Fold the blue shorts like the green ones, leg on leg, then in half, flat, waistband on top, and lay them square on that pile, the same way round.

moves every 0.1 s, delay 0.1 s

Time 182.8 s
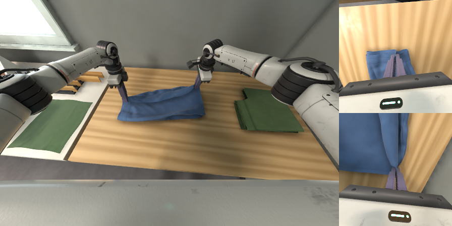C555 R542623382496597526491474596008e578546299 L438625355500599487494512599014e412551294 E500555

R499498505504500500516 L500499505502500500509
R499498505504500501500 L499498506
R500498505503500501500 L499498506501500500500
R501499504
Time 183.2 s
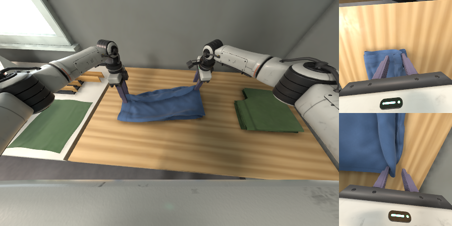C555 R542622385496595531491469595045e580546299 L438625357500599489494511599045e414550294 E500555

R500499501501500500500
hold
R500500500
hold
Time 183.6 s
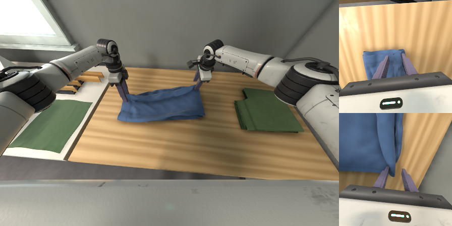C555 R542622386495594532491467594045e580546299 L438625358500599489494510599045e414550295 E500555

hold
hold
hold
R500492500499502500504 L501492501501502500504
R499483500498504501511 L501483502501504500511
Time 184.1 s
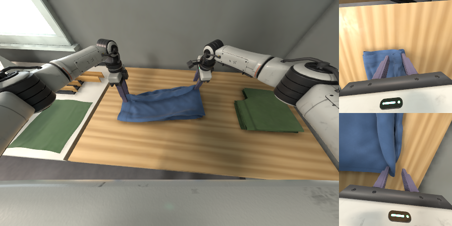C555 R542622386495594532491467594045e580546299 L438625358500599490494510599045e414550295 E500555

R498475499498506502500 L502475502501507499500
R497472498498508502518 L503473502502509499518
R497479498497510502500 L503479502502511499500
R496490498497512502507 L504490501501513499507
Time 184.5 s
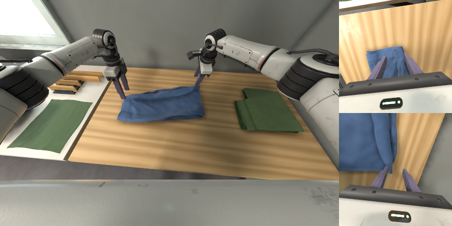C555 R541612385496595530501470595063e580542299 L439615359500600492504508600063e412546294 E500555

R496498497497513502500 L505497500501515499500
R495499496497513503506 L506500499501516500506
R495500496498514503500 L505500499500516500500
R495501496498514502507 L506500499500517499506
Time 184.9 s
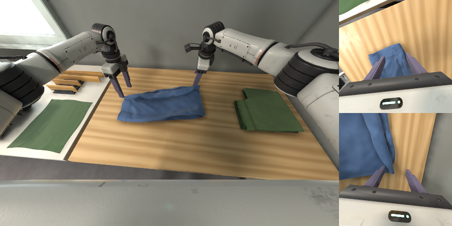C555 R539610384498596526520475595076e576540300 L441612359499600494526506596076e412545294 E500555

R495501495497513502500 L506500499501517499500
R494500494497513503506 L506501498501516499506
R494500493497514503500 L507501497501516499500
R494501492497514502506 L508501497500517500507
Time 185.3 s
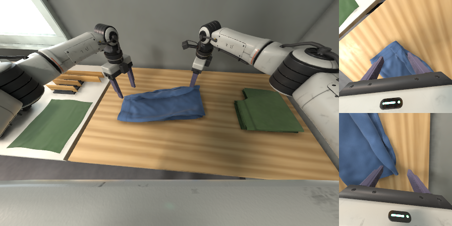C555 R537610382499597523541480589089e574540301 L444612359499600495550505587088e412545294 E500555

R493501492498513502500 L508501497500516500500
R493502492498513502506 L508500496501516499506
R493502491497514503500 L508501495501516499500
R491502490497514503507 L509501495501516499506
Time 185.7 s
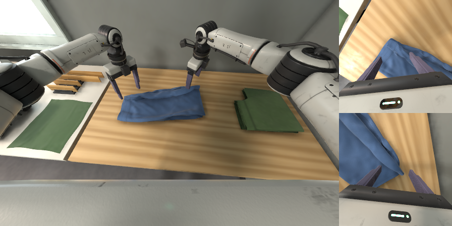C555 R534610378500598519559484579101e572540301 L447612357498600497570503571101e411545294 E500555

R492502489497513502500 L510501495500517499500
R492503489497513502506 L510501495500517499506
R491503489497513503500 L511502494501516499500
R490503488498513503506 L510502493501516500507
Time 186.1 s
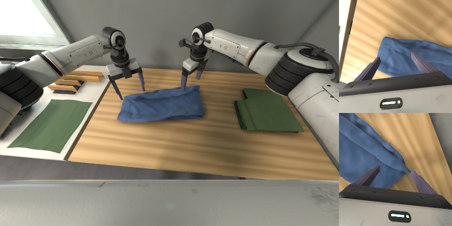C555 R530611374500599515575490565114e571540301 L452613355499600498586502551113e411545294 E500555

R491503487498514502500 L511502492500516500500
R491504487497514502505 L512501492500516499505
R491505488497512503500 L512502492501515499500
R490505488497511503503 L510502492501514499503
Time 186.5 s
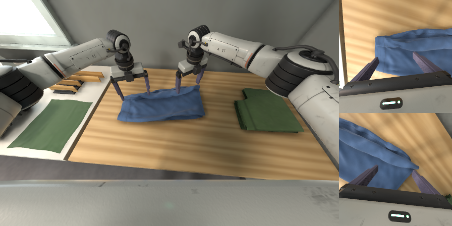C555 R526613368499599511588495548125e572541301 L457614352499600499596501528125e410546294 E500555

R493504490498509502500 L509502493500511499500
R495502492499506501500 L506502495500508500500
R497501496499503500500 L504501497500504500500
R499501499499501500500
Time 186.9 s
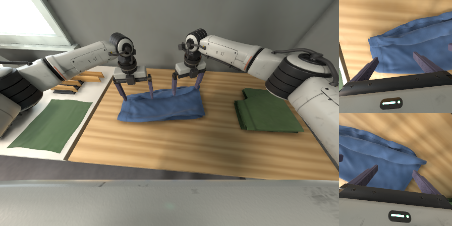C555 R523614364497600509593499536128e573543300 L460615349500600500599500511128e410547293 E500555

hold
hold
R500501500 L498502501500501500500
R499504500500501500500 L497505502
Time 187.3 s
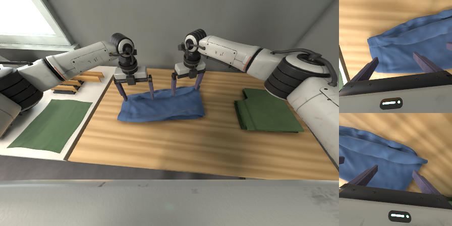C555 R523615363497600508594500535128e572543300 L461615349500600500600500510128e410547293 E500555

R498507500 L496507503500501501500
R498508500500501500500 L496509503500502501500
R499509500500501500500 L496510503500502501500
R499511500499501500500 L496511503500502501500
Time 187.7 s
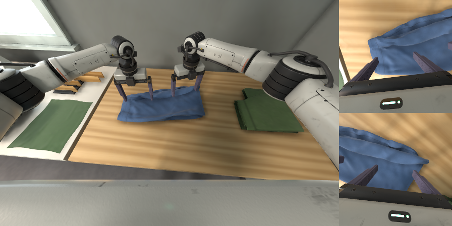C555 R522617363497600508594500534128e572544300 L459617350499600500600501507128e410548293 E500555

R498511500499501500500 L497511503500502501500
R498511500500501500500 L498511502500502501500
R499513500500501499500 L499512501
R500514501500502500500 L500513501500501500500
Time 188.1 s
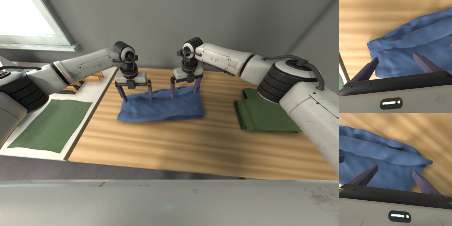C555 R521622363498600507595500532128e570546300 L458622351498600500600502504128e411549293 E500555

R500512502 L500511501500501500500
R500509502501501500500 L500507502500501500500
R499504504502501500500 L501504504
R498501507503500501500 L500501506
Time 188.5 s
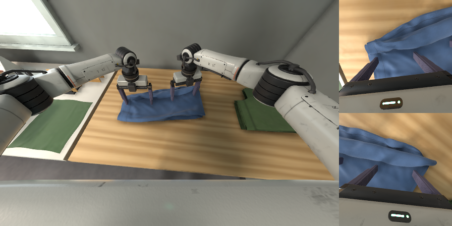C555 R521627364498600507595500530128e568549300 L458627351497600500600503503128e412551293 E500555

R498500510503500501500 L500500509500499500500
R498500512503501501500 L500499512500498500500
R498500514504501501500 L501500514
R498500515504501501500 L500500516501499500500
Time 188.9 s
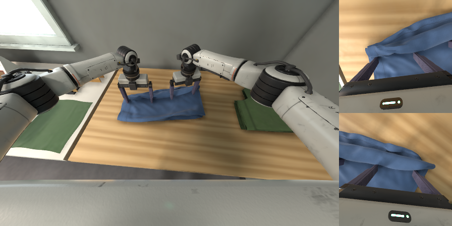C555 R520628368497599512596500529128e566549300 L458627355498600499600502504128e416551295 E500555

R497499514504500501500 L500500515501499500500
R497499513504500501500 L499499514501498500500
R498498513505501501500 L499498513502498501500
R498497513505501502500 L500497513503498501500
